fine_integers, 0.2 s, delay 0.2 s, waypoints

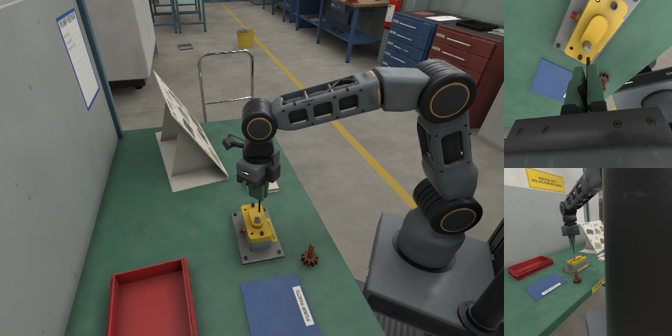R 470 204 167, 0 0 -100, -16 -99 0, 4. Base. Camera 241 696 633, 36 -72 -59, -90 -44 -1
46965,20389,16744,-31315,2448,7,443,0,0,0

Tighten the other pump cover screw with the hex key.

48047,19282,16828,-29280,-11523,-83,0,-1,1,-2
